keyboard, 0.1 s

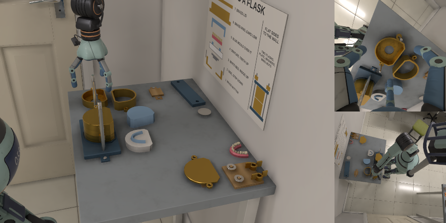R -225 526 1029, 0 100 0, 95 0 32, 116, tips 0 -66 147, 57 33 146, -57 33 146. Base. Camera 605, 1 53 85, 100 -3 0

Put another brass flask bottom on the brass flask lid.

> f1
